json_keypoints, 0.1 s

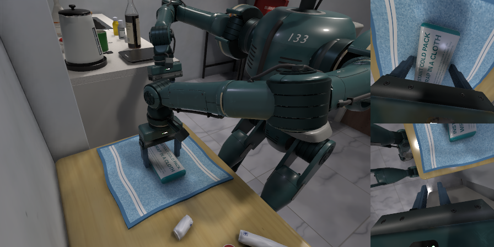R 344 -218 101, 1 25 -97, 100 -3 0, 26. L 463 -30 25, 0 1 -100, 100 -3 0, 89. Base. Camera 661 395 475, -44 -69 -57, -85 52 4
{"right": {"points": [342.7, -247.2, 216.9, 320.7, -216.9, 100.7, 366.4, -218.2, 100.7]}, "left": {"points": [463.6, -30.6, 145.3, 517.8, -31.1, 25.2, 408.9, -28.0, 25.4]}, "base": [0.0, 0.0, 0.000]}

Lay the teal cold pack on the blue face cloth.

{"right": {"points": [342.8, -247.3, 216.7, 320.8, -216.9, 100.5, 366.5, -218.1, 100.5]}, "left": {"points": [463.5, -30.4, 145.2, 520.1, -30.9, 25.1, 406.6, -27.8, 25.3]}, "base": [-0.1, 0.3, 0.000]}
